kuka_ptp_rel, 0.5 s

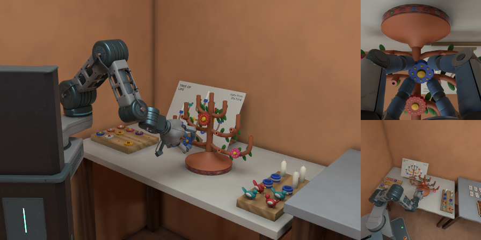R joints 28 102 42 118 -58 11 -117, 211 -508 153, 63 -55 -55, 76 28 59, 35, tips 0 -27 157, 28 0 157, 0 27 157, -26 0 157. Torso joints 576. Base. Camera -1284 -445 712, 95 -2 -30, -2 -100 2

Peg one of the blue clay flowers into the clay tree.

PTP_REL {A1 11.35, A2 -12.57, A3 14.57, A4 -18.19, A5 -6.93, A6 -2.13, A7 4.68}
GRIP(20.2)
